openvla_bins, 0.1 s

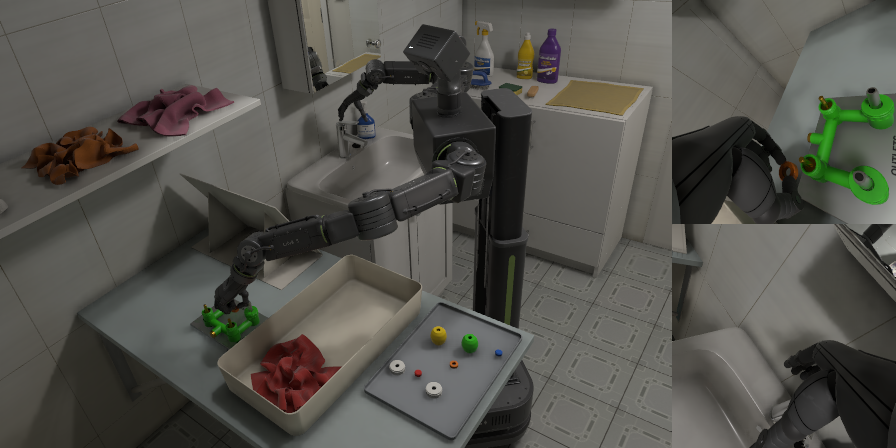R 65 -395 2077, 11 83 55, -93 -10 35, 81, tips 13 -10 103, 18 89 104, 3 90 105, -11 90 102, -24 88 86. L -257 220 1403, 16 81 56, 96 -26 9, 8, tips 15 -24 91, 15 -52 92, 6 -37 56, -8 -35 49, -18 -34 45. Base. Camera 1038, -11 -82 -55

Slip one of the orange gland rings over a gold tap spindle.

128 128 128 128 128 128 255 128 128 128 128 128 128 128 128 128 128 128 128 128 128 128 125 132 132 127 121 123 0 128 128 128 128 128 128 128 128 128 128 128 128 128 128 128 128 128 128
